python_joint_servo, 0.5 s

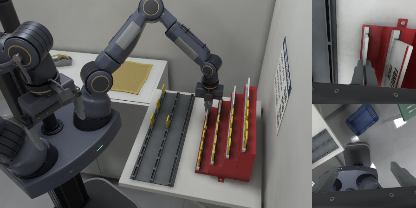R joints -19 11 16 70 -21 110 30, 377 -146 476, 0 0 -100, 0 -100 0, 110. L joints 63 34 34 93 -44 54 -75, 399 499 76, 0 0 -100, 90 43 0, 4. Torso joints 584. Base. Camera 886 -371 978, -50 56 -66, 77 63 -6
right.servo_j([-0.335, 0.194, 0.280, 1.229, -0.358, 1.916, 0.527])
right.gripper.move(0.110)
left.servo_j([1.092, 0.591, 0.593, 1.617, -0.767, 0.946, -1.303])
left.gripper.move(0.004)
torso.move(0.584)
base.move(0.000, 0.000, 0.000)

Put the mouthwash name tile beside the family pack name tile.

left.servo_j([1.083, 0.624, 0.571, 1.619, -0.791, 0.914, -1.287])
left.gripper.move(0.000)
